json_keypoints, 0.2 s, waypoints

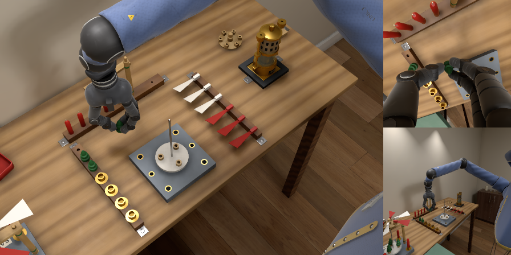R 774 116 960, -4 -1 -100, -62 -79 3, 7, tips 0 -16 176, 15 13 178, -15 13 178. Base. Camera 193 506 1972, 35 -42 -84, -76 -64 0
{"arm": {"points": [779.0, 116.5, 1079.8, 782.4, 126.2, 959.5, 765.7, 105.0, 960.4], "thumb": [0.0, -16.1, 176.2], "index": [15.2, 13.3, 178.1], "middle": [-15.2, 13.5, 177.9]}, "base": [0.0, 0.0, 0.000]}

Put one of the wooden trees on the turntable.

{"arm": {"points": [720.1, 26.1, 1089.6, 721.4, 35.1, 969.5, 703.0, 27.3, 970.4], "thumb": [0.0, -11.9, 175.0], "index": [15.2, 9.3, 176.6], "middle": [-15.2, 10.4, 176.8]}}
